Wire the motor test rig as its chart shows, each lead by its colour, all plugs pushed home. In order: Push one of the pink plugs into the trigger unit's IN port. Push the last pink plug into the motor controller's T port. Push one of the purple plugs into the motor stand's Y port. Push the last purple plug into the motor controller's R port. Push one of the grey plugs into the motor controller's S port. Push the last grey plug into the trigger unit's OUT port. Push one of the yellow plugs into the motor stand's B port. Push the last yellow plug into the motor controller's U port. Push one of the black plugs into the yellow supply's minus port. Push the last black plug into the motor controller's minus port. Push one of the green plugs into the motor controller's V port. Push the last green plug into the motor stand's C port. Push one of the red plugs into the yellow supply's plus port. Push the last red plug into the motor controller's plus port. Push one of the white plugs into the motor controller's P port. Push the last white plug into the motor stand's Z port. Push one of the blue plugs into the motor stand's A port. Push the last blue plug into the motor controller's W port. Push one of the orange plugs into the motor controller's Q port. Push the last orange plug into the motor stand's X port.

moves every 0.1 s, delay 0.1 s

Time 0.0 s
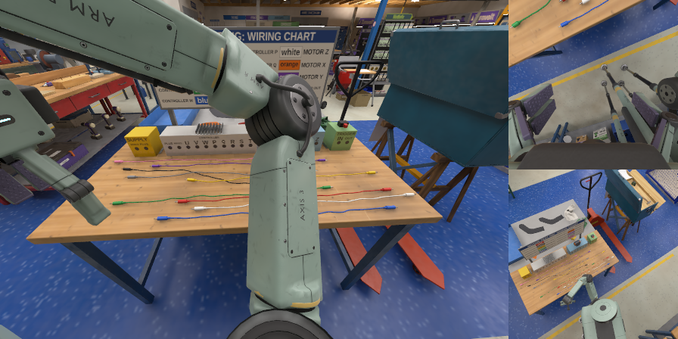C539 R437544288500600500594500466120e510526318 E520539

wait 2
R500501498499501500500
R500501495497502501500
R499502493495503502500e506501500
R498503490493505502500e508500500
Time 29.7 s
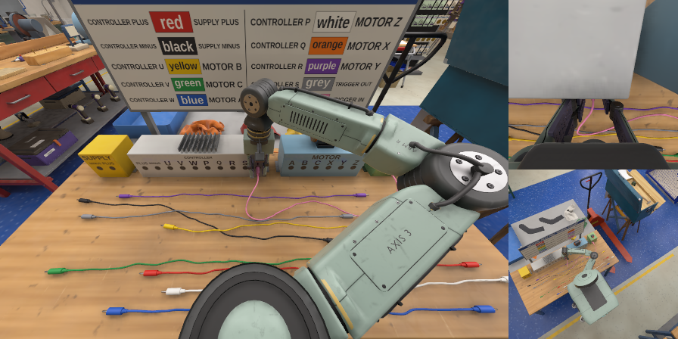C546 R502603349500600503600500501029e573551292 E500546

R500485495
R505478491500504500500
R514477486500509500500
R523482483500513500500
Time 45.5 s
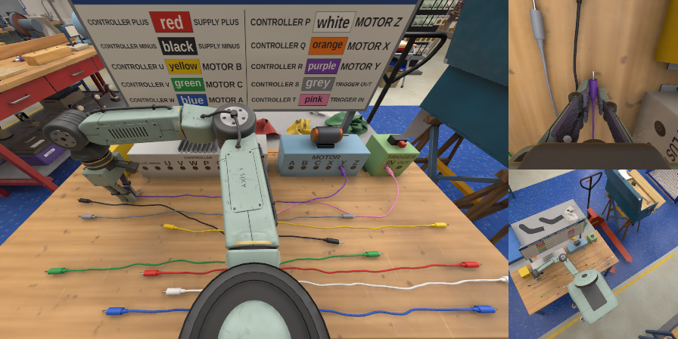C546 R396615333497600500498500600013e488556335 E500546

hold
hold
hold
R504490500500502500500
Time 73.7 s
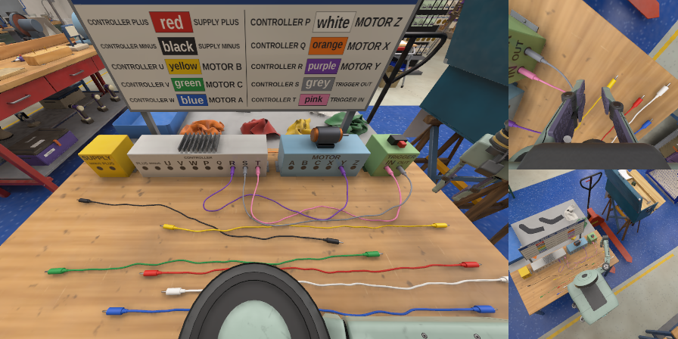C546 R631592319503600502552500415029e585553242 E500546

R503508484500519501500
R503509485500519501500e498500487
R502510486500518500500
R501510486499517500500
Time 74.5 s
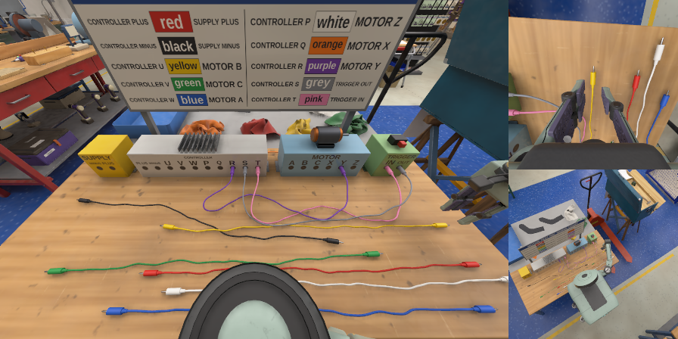C546 R633599307503600500504500400029e584555231 E500546

R500501499500501500500
hold
hold
R499507501500500500497
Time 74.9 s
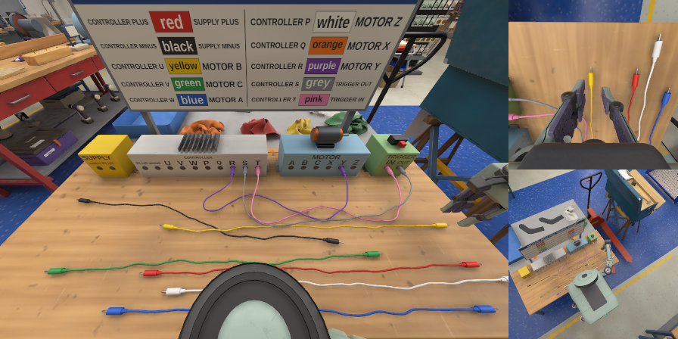C546 R633599306503600500500500400029e584556231 E500546

R498516502500499500496
R498522503e502507499
R499525502
R499521501
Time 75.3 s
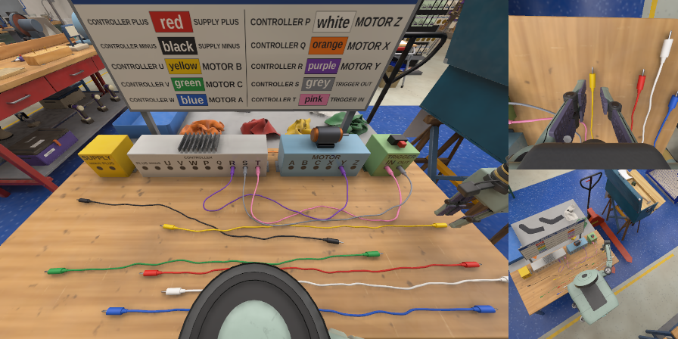C546 R632605307503600500501500400025e585558230 E500546

R500518500
R500513501
R500509500
R500504500
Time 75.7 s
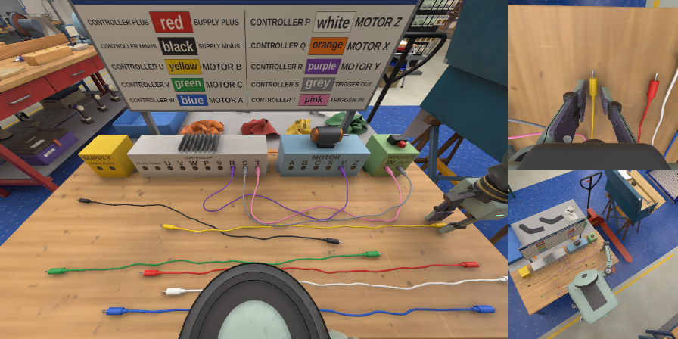C546 R632614307503600500501500400025e586562229 E500546

hold
hold
R500500500500500500476
hold
hold
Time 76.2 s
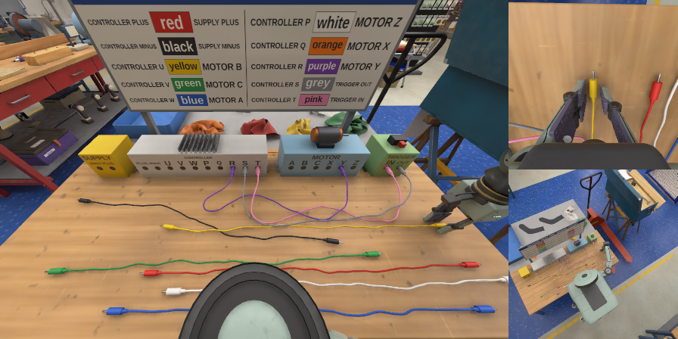C546 R632615307503600500501500400024e586563229 E500546

hold
hold
hold
hold
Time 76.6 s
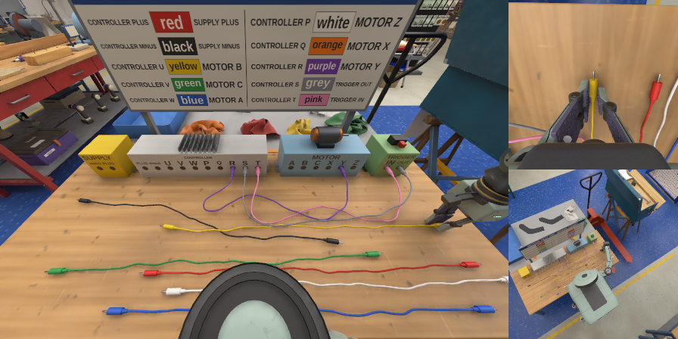C546 R632615307503600500501500400012e586563229 E500546

hold
hold
hold
R496490500500497500500
R491478501500494500500e497488498
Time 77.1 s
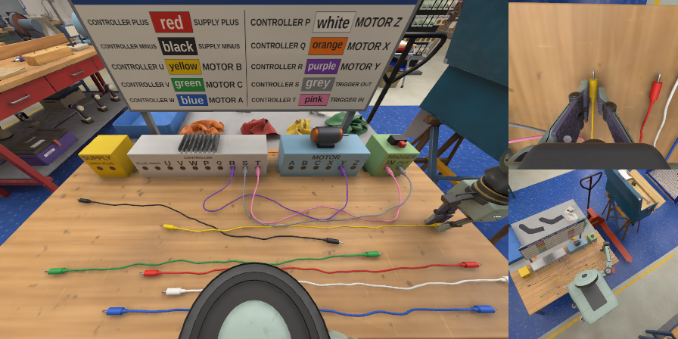C546 R632615307503600500501500400012e586563229 E500546

R485468503500491500500e496482499
R479464506500486500500e496481501
R474465508499483500500e496484501
R472470510499482500500e497486503
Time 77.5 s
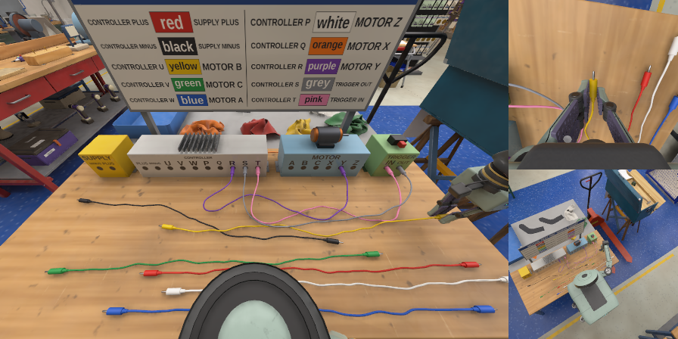C546 R626602309503600501516500401012e584556228 E500546

R468478512500481501500e498490503
R465485513500481501500e498494501
R461491513500481501500e499496502
R460496514500482501500e500498503
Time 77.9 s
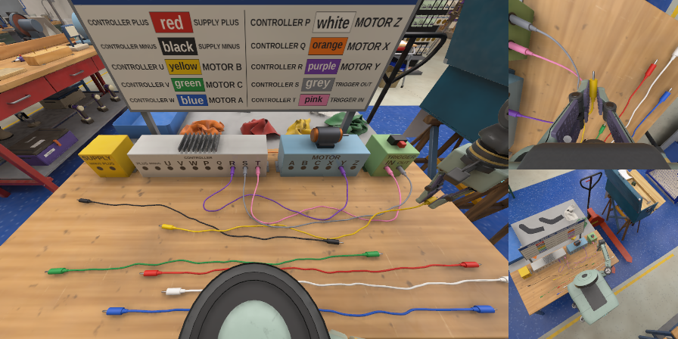C546 R612592313503600501543500410012e583551229 E500546

R458499515500481501500
R457500515500481501500
R457500514500482501500
R458500514500482500500e502499512
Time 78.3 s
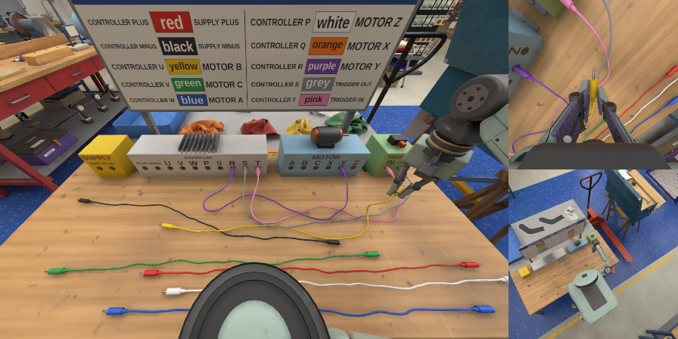C546 R593591320502600502567500426012e583551231 E500546

R457500515500481500500e501496515
R458500515500481501500e502499517
R457500515500481501500e503502520
R457500514500481501500e502500522
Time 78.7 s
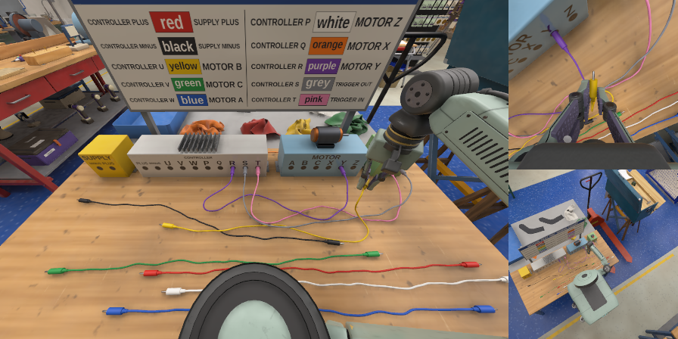C546 R575590326502600503585500448012e584551238 E500546

R458501514500482501500e501499524
R460502515500482501500e501500526
R461506517500481500500e501503529
R463511518500481500500e500504531
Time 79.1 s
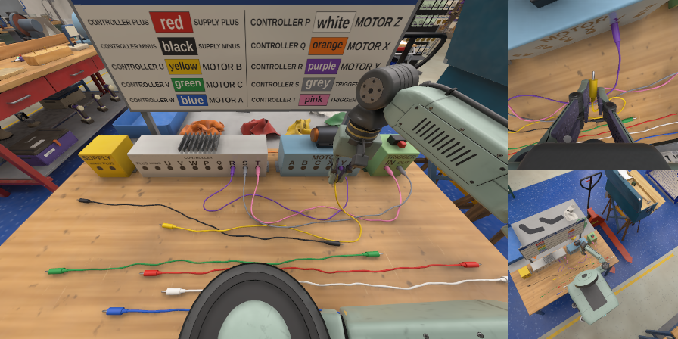C546 R556591333501600503596500474012e585551248 E500546

R472518519500484500500e500508528
R479524519500487501500e501512524
R489524513500493501500
R496519508
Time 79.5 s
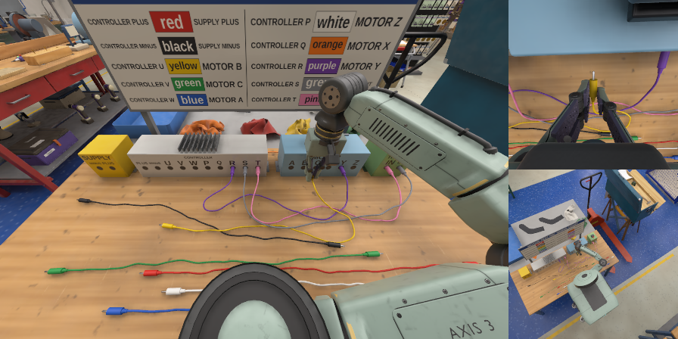C546 R543598341500600502600500498012e585553261 E500546

R500510503501500500500
hold
hold
hold
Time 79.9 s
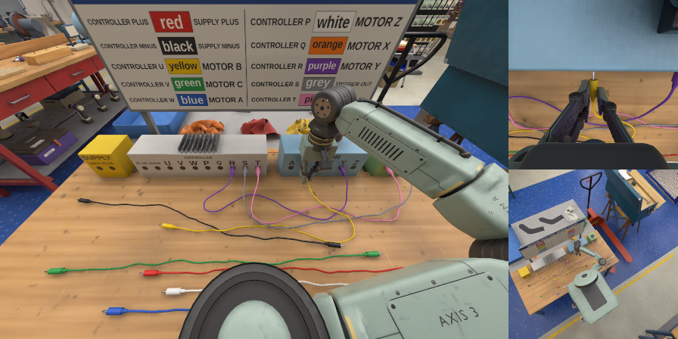C546 R542604343500600503600500500012e585556263 E500546

R500500505
R501500510500499500500
R501501510
R500500509
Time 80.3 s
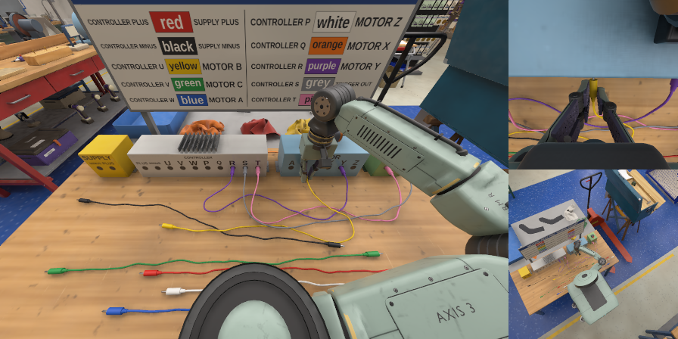C546 R542603345500600503600500501012e585556265 E500546

R500500509
R500500511
R500500512
R500500511e497496507
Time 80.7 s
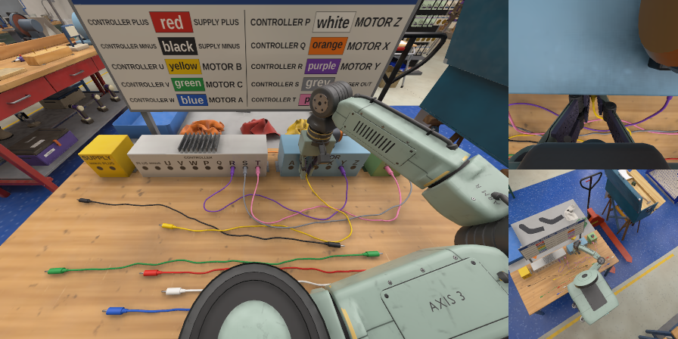C546 R542604349500600502600500501012e584557269 E500546

R500500509
hold
R500500502
R500500499
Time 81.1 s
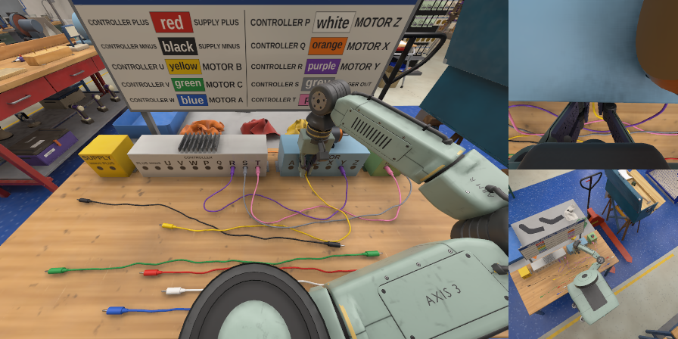C546 R542604350500600501600500501012e583556271 E500546

R500500498
hold
hold
R499499499499500500516
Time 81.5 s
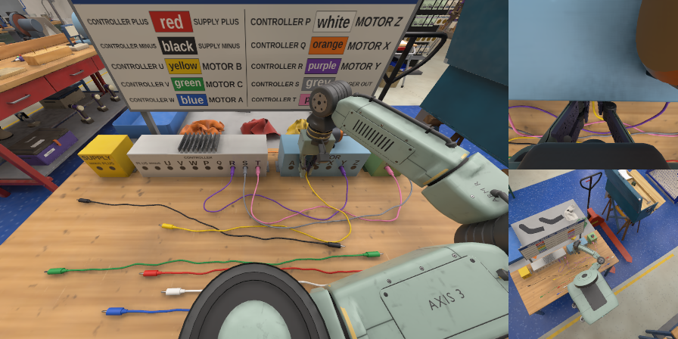C546 R542604350500600503600500501012e584556269 E500546

hold
R500500499
hold
hold
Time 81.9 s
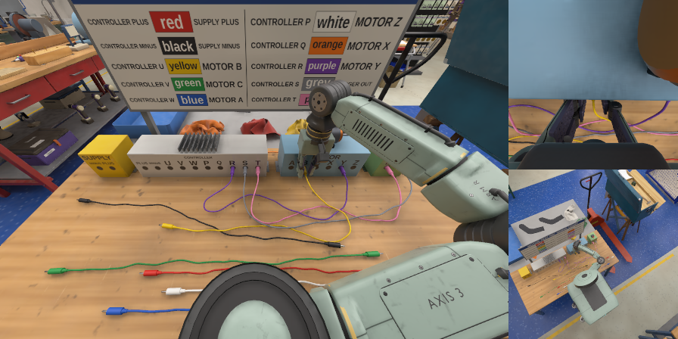C546 R542604349500600502600500501028e584556269 E500546

hold
R500494498
R500484496
R494477490500497500500
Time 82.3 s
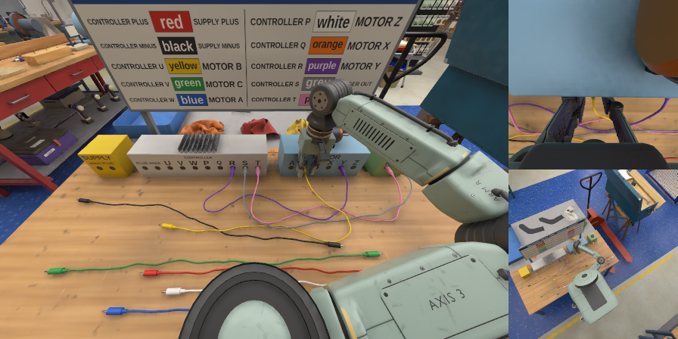C546 R542602349500600502600500501028e584556269 E500546

R482475482500492500500
R470479477500487500500e497488496
R460486476500483500500e497490501
R455492478499482500500e496494510
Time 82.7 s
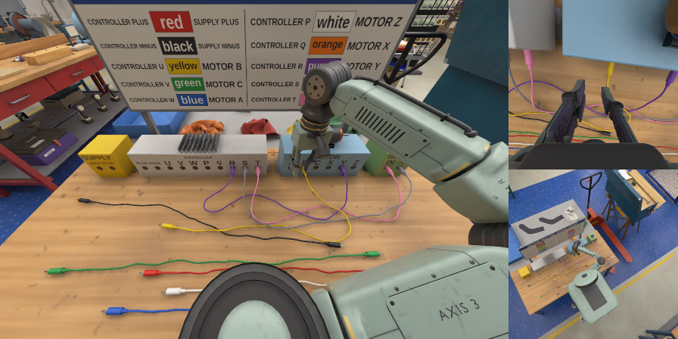C546 R533592341500600503599499516028e583551267 E500546

R451496479499481500500e494496518
R449499480499481501500e492495522
R448500480499481501500e490494526
R449500481499481501500e487494530
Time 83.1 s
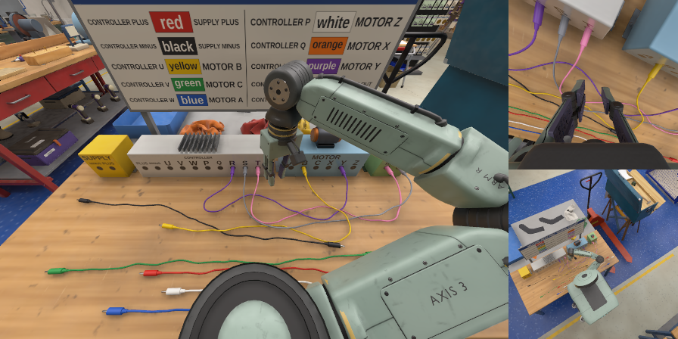C546 R511590332500600502590499543028e580548273 E500546

R449501482499481501500e484493532
R448501481500481501500e480492535
R450500482500482500500e477490536
R449500481499481500500e471488538
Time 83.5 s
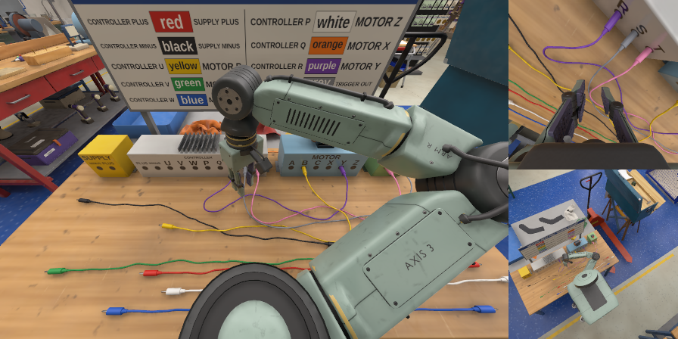C546 R489590323499600502574499567028e573545287 E500546

R450500482499482501500e468499544
R449500482500481501500e463506549
R450501482500481501500
R450503481499481501500
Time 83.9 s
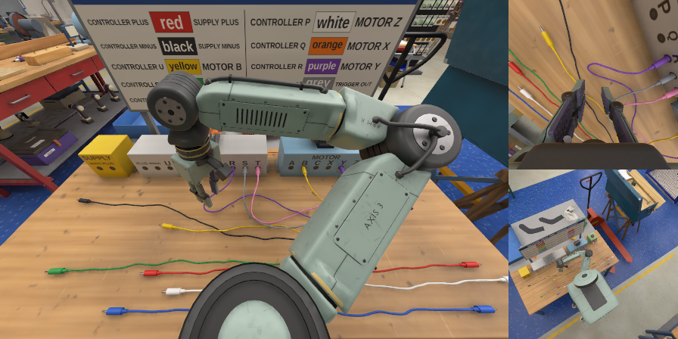C546 R467590315499600501552499585028e559542306 E500546

R451505481499482500500e449507541
R454510483500483501500e450514538
R461516486500484501500e457508526
R469517488500486501500e466504517
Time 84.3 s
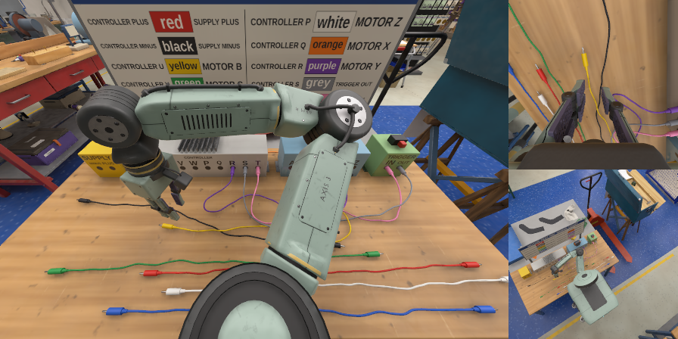C546 R446594307499600500528500596028e537544323 E500546

R479514491500490501500
R488510495500494501500
R495504499
hold
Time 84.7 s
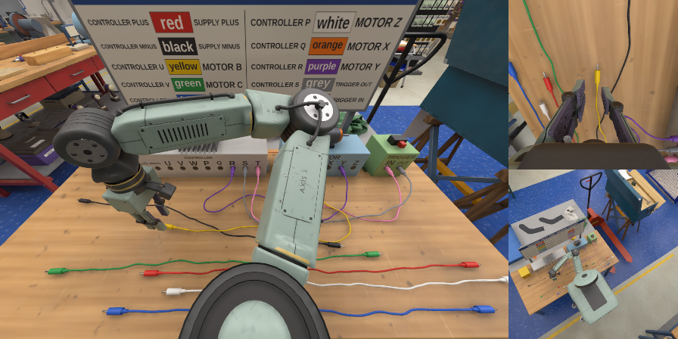C546 R438599304499600500515500599028e525546328 E500546

hold
R501507502
R501516504500501501496
R501522505
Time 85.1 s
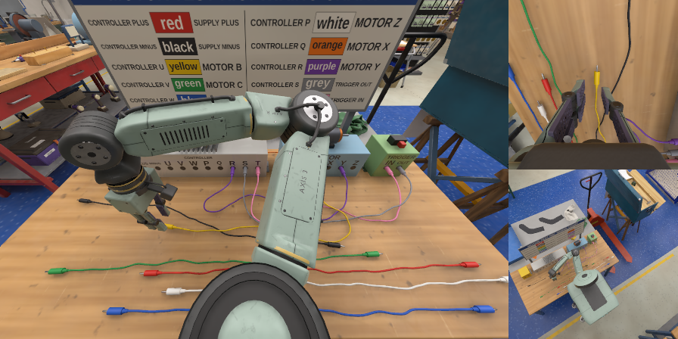C546 R438602305498600500515500599028e525546329 E500546

R501525505500500501500
R501522503e504508501
R501517501
R500513500
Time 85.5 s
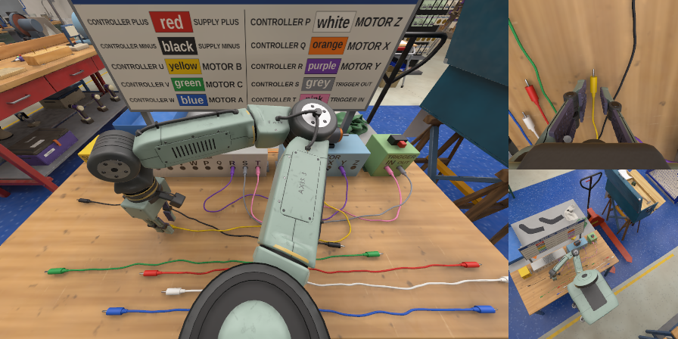C546 R438611306497600500515500599024e527551330 E500546

R500509500
R500504500
R500501500
hold
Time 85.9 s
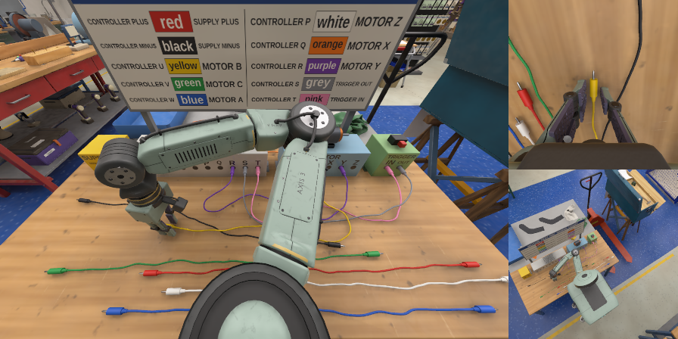C546 R438614306497600500515500599024e527553331 E500546

R500500500500500500476
hold
hold
hold
hold
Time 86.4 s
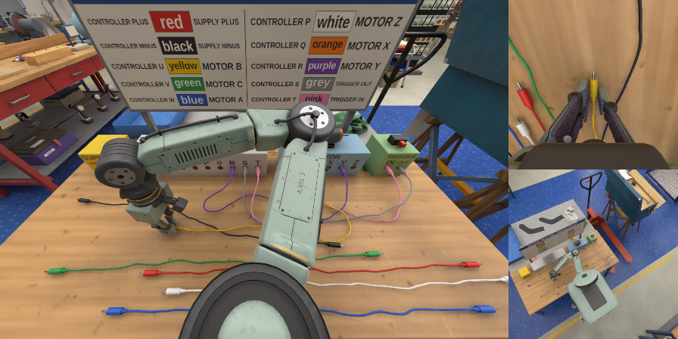C546 R438614306497600500515500599013e527553331 E500546

hold
hold
hold
hold
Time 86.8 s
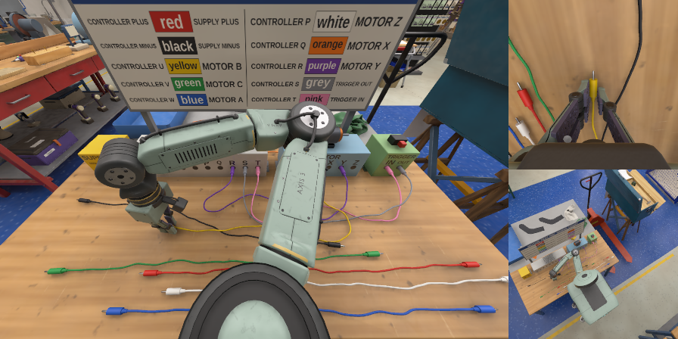C546 R438614306497600500515500599012e527553331 E500546

hold
R503490500500502500500
R506479500500505500500
R505473503500511500500
R502473508500515500500
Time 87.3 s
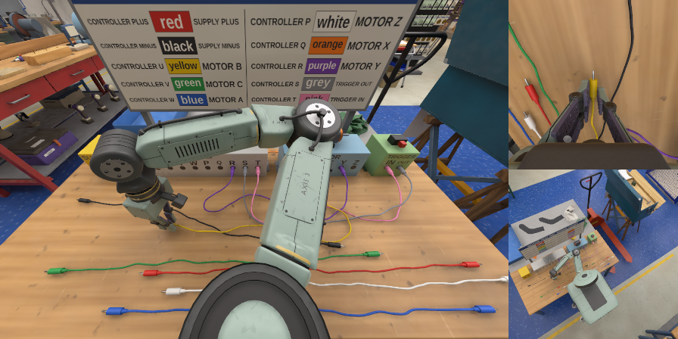C546 R440608307497600501521500598012e529551329 E500546

R498477511500517500500
R495481512500518500500e494499502
R493483513500518500500e492500503
R493485514500518499500
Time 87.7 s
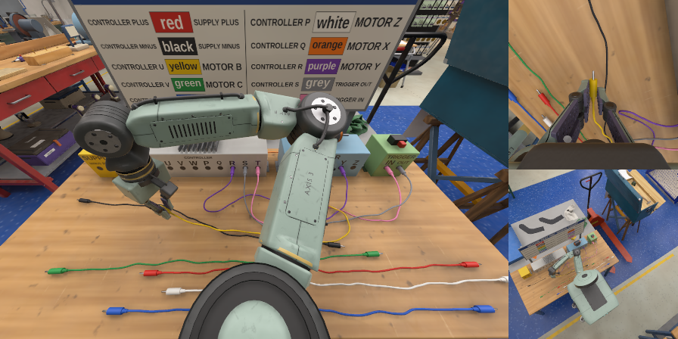C546 R439598311497600501546500589012e529547328 E500546

R494486514500518499500
R494487515501519500500e494496501
R493490517501519500500e493505505
R492493518500518500500
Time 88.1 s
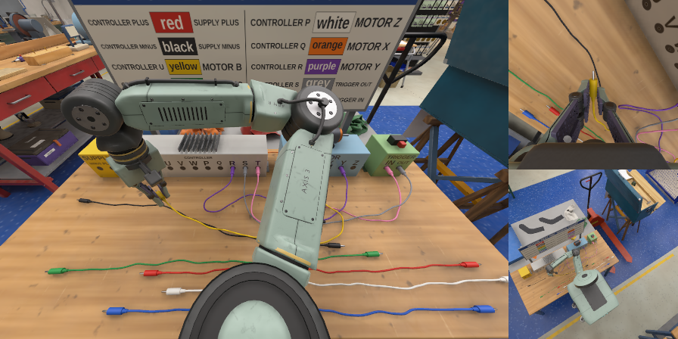C546 R436592318498600502570500572012e526544328 E500546

R492496519500518500500
R492497520501518500500
R492499520501519500500
R492501520500518501500
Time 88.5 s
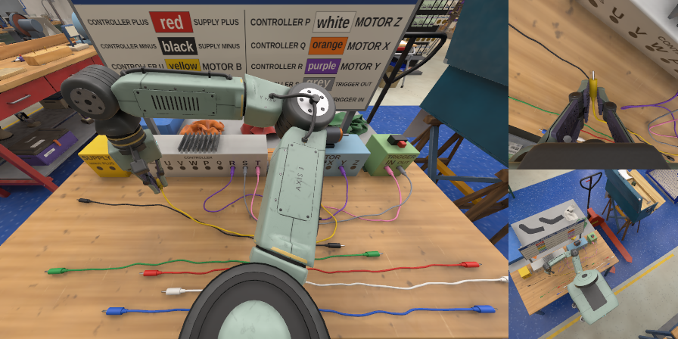C546 R432590327499600502587499550012e522543328 E500546

R491503520500518501500e491508506
R491505519501519500500e490512508
R491509517501518500500e490506505
R492511516500518500500e492501502
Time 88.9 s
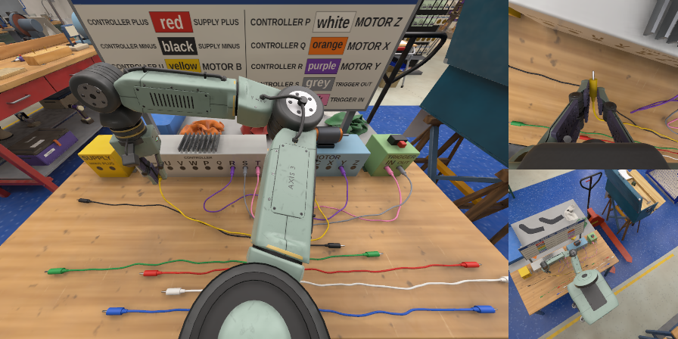C546 R429592335500600503597500523012e519545330 E500546

R493516515500516500500
R493520513501513500500
R496521510501508500500
R499518507
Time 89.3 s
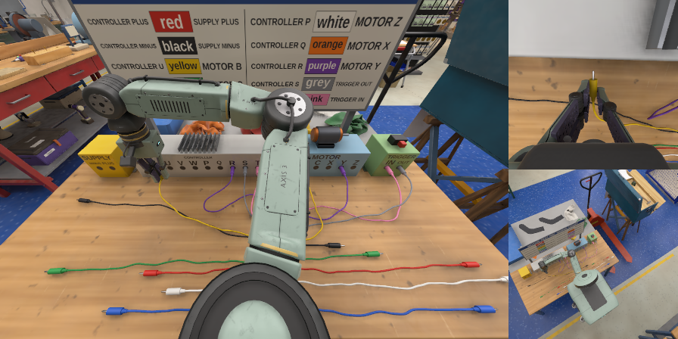C546 R425600341501600503600499501012e515546332 E500546

R500510503500500501500
hold
hold
hold
hold
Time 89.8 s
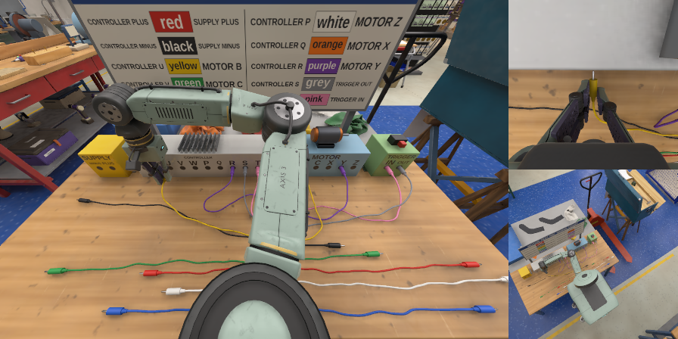C546 R425603343500600503600500500012e515549333 E500546

R499500505
R499500510
R499500510
R500500509
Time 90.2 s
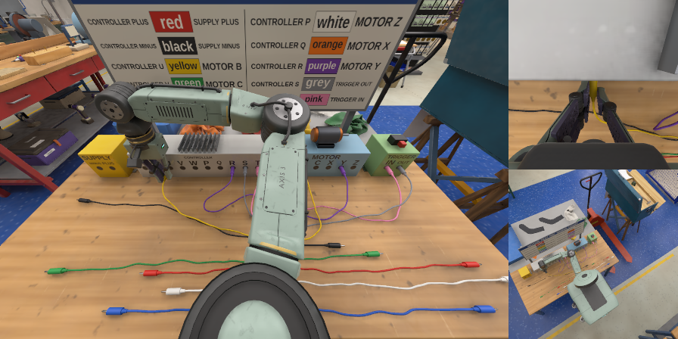C546 R425603345500600503600500500012e515550333 E500546

R500500509
R500500511
R500500512e498498500
R500500512e499496499
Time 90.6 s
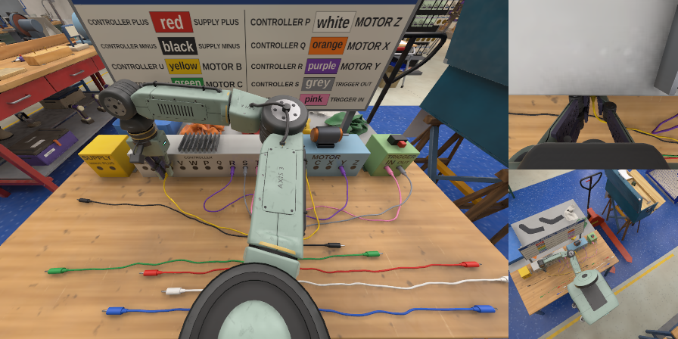C546 R425603348500600501600500500012e514551333 E500546

Re500497499
hold
R500500503
R500500499
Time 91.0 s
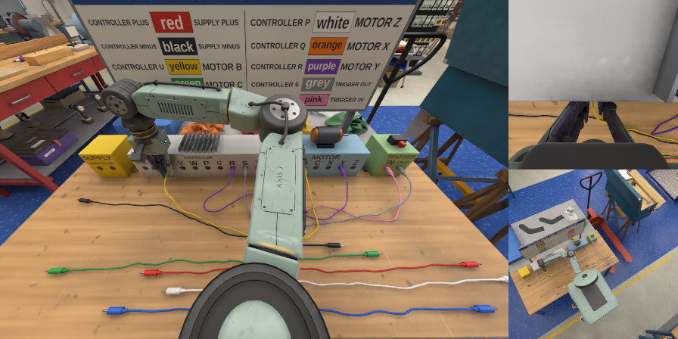C546 R425604350500600501600500500012e513550333 E500546

R501500498
hold
hold
R500499499500500499516
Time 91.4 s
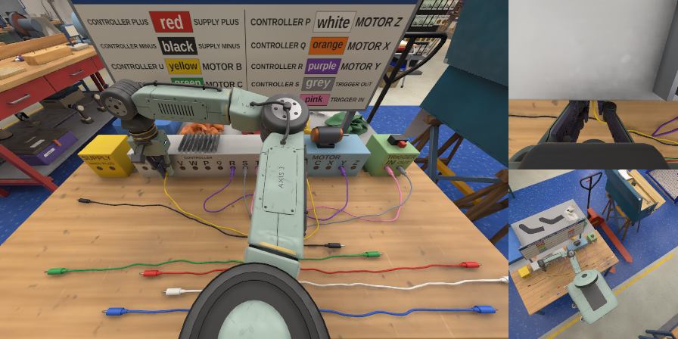C546 R425604349500600503600500500012e514550333 E500546

hold
hold
hold
hold
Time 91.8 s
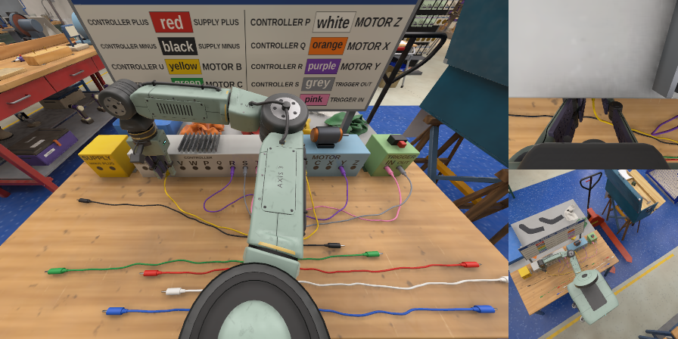C546 R425603349500600503600500501028e514549333 E500546

hold
R500495498
R500485496
R496478492500497500500
